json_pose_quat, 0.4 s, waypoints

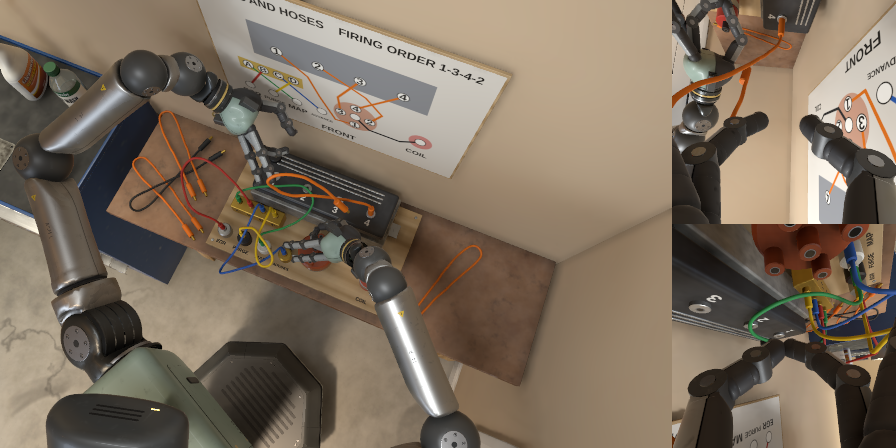R 543 158 200, 1 72 -70, -100 5 4, 0, tips 0 -7 142, 23 91 138, 0 6 144, -23 89 139. L 586 300 406, 37 -67 -64, 89 46 3, 25, tips 0 22 145, 23 -101 131, 0 -21 147, -23 -98 133. Base. Camera 349 -110 1309, 20 22 -96, 73 -68 0
{"right": {"position": [0.543, 0.158, 0.200], "rotation": [0.271, -0.629, 0.673, 0.280], "gripper": 0.000, "thumb": [0.000, -0.007, 0.142], "index": [0.023, 0.091, 0.138], "middle": [0.000, 0.006, 0.144], "ring": [-0.023, 0.089, 0.139]}, "left": {"position": [0.586, 0.300, 0.406], "rotation": [0.369, 0.473, 0.772, -0.209], "gripper": 0.025, "thumb": [0.000, 0.022, 0.145], "index": [0.023, -0.101, 0.131], "middle": [0.000, -0.021, 0.147], "ring": [-0.023, -0.098, 0.133]}, "base": [0.000, 0.000, 0.000]}

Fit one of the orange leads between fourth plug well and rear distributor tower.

{"right": {"position": [0.542, 0.158, 0.201], "thumb": [0.000, -0.006, 0.145], "index": [0.023, 0.102, 0.129], "middle": [0.000, 0.004, 0.147], "ring": [-0.023, 0.103, 0.129]}, "left": {"position": [0.585, 0.300, 0.407], "rotation": [0.367, 0.475, 0.771, -0.214], "thumb": [0.000, 0.023, 0.144], "index": [0.023, -0.102, 0.129], "ring": [-0.023, -0.109, 0.121]}}
